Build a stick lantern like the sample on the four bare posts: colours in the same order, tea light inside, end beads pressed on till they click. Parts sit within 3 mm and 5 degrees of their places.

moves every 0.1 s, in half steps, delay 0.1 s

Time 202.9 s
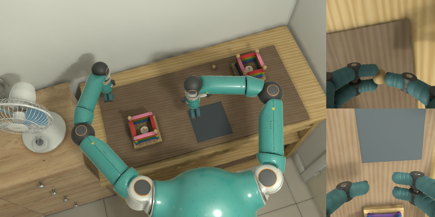C565 R512860416500600500526500404030t500476629i512523631m488523631e584804406 L414874443499600500495500600008t500514628i512489630m488489631e402817370

R598498555 L597468451
R596496555500502498500 L597464453500498498500
R598502557 L599468451
R596500557 L597472453498498498500
R596498555502502500500 L597476453
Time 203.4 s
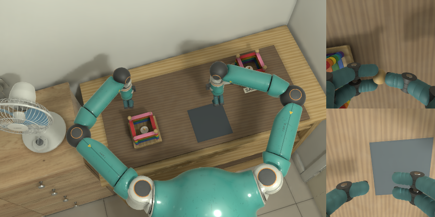C565 R538860432500600500525500403030t500476629i512523631m488523631e604805401 L440866429499600501493499600008t500514628i512489630m488489631e399811367

R596498555 L599480451500498498500
R598500555 L601484449500498498500t500496499m500504497
R596500555500502498500 L599488451498498498500e531484527
R596500555 L599488451498498498500
R596500555500502500500 L599488451i500503499m500504498
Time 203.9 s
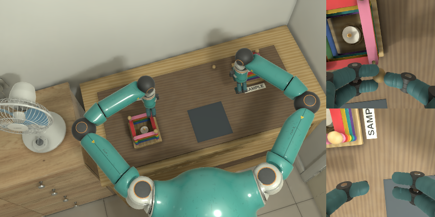C565 R561860445500600500524500403030t500476629i512523631m488523631e617807396 L464862417500600500492500600006t500513629i512490630m488490630e405808372

R598502555500502500500 L597490451500498500500t500496499i500503499
R598498555 L579490460500498500500
R596498555502502498500 L555492472498498498500i500503499
R596500555 L528496485
R592500553
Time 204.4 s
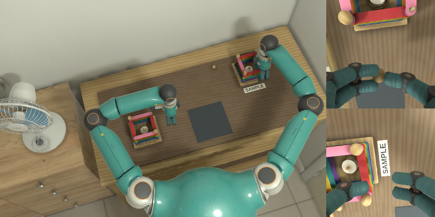C565 R590859462500600500522500402030t500476629i512523631m488523631e621809394 L486859406500600500490500599006t500513629i512490630m488490630e416805380

R577500544
R557498532502502498500
R528498517
hold
R500500502
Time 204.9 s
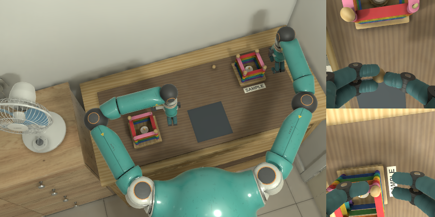C565 R605859470500600500521500402030t500476629i512523631m488523631e616810397 L487859405500600500490500599006t500513629i512491630m488490630e416805380

hold
hold
B500500501
B500500509
B500501525
B501501542
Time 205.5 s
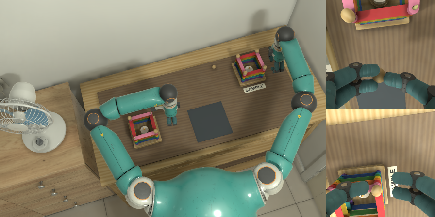C565 R604859471500600500522500402030t500476629i512523631m488523631e615810398 L486859405500600500489500599005t500512629i512491630m488490630e416805379

B501502556
B501502564
B501502566
B501502563
B500502553
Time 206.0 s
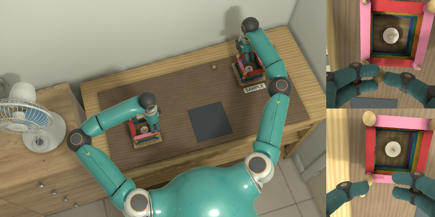C565 R571859484500600500539500408030t500476629i512523631m488523631e592810415 L466859397500600500471500596005t500512629i512491630m488490630e401805357

B500501540
B500501523
Lt500496497m500504499
hold
hold
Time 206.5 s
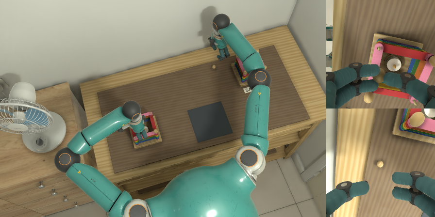C565 R541859489500600500552500415030t500476629i512523631m488523631e576810423 L451859388500600500457500590005t500512629i512491630m488489630e394805341

hold
hold
R498520500
R494544500
R490576498500498500500
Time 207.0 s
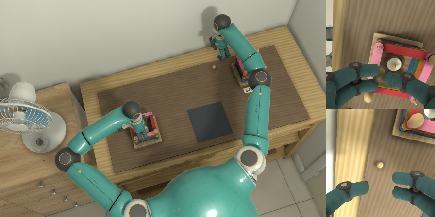C565 R542861489500600501552500415030t500476629i512523631m488523631e577811423 L452859388500600500457500590005t500512629i512491630m488490630e394805341

R486592498500496500500
R490576498
R494548500
R498520500
R498506500
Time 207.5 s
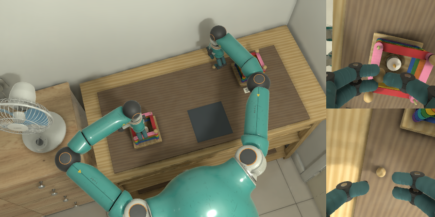C565 R539879489500600500553500415030t500476629i512523631m488523631e577819424 L452859388500600500457500590005t500512629i512491630m488490630e394805341

hold
R500500500
R500504500 L496502498
R498524498 L476508487
R496544496 L457516475
R496550496 L463516479
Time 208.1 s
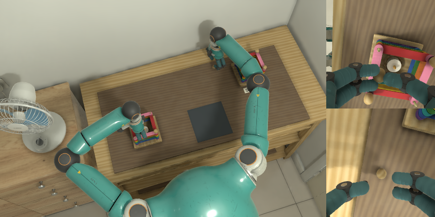C565 R539882489500600500553500415030t500476629i512523631m488523631e577820424 L450860387500600500457500590005t500512629i512491630m488490630e392806340

R498542500t500505500i500496500m500496500 L482514489
R502528502t500506500i500495500m500495500 L494514496
R502514502i500495500m500495500 L498516500
Rt500499500i500499500m500499500 L500512500
Rt500501499i500498499m500498499 L500508500t500497499m500503499
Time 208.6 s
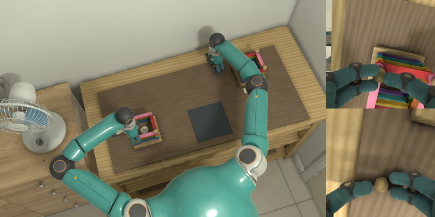C565 R539891489500600500553500415021t500481629i512519631m488519631e576825424 L444864384500600500457500590005t500512629i512491630m488490630e389808335

Rt500498500i500499500m500499500 L500506500t500499500i500501500m500501500
Rt500501499i500498499m500497499 L500504500t500501500i500499500m500499500
Rt500502500i500499500m500498500 Lt500502500i500498500m500498500
Rt500501500 Lt500503500i500496500m500497500
Rt500502501i500497501m500497501 Lt500504500i500495500m500495500
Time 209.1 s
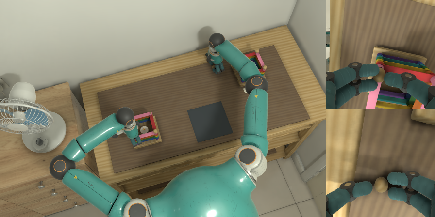C565 R539891489500600500553500415019t500481629i512517630m488517630e576825424 L444865384500600500457500590007t500513629i512490631m488489631e389809335

Rt500504501i500496501m500495501 Lt500509500i500489500m500490500
Ri500495500m500495500 Lt500507500i500491500m500492500
Rt500504500i500495500m500494500 Li500494500m500495500
Rt500499500i500495500m500494500 Lt500501500
Rt500500499i500499499m500499499
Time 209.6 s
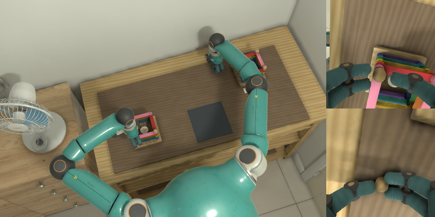C565 R539891489500600500553500415010t500485630i512513631m488512631e576825424 L444865384500600500457500590026t500522629i512479631m488479631e389809335

Rt500502498i500499498m500499498
Rt500506497i500499498m500498497
Ri500498499
Rt500505498i500497499m500496498
Ri500496499
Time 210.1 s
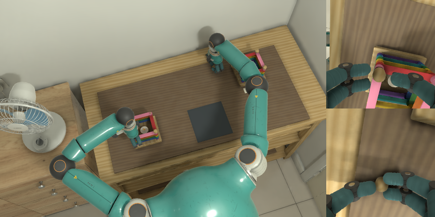C565 R539891489500600500553500415008t500486628i512512630m488510630e576825424 L444865384500600500457500590026t500522629i512479631m488479631e389809335

Rm500497500
Ri500495498
Rt500504498
L500498500
R500502500 L500486500
R500500500 L500474496
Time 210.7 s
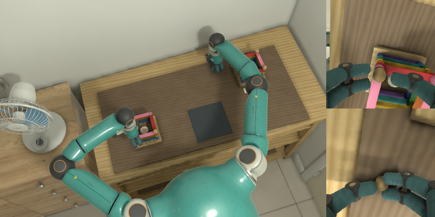C565 R538891488500600500553500415006t500487628i512511630m488508630e576825424 L444865384500600500457500590026t500522629i512479631m488479631e389809335

R500496500 L495470476
R500494500 L491474448
R500490500 L486476420500498500500
R498482498 L483478404
R488470488 L486484416500498500500
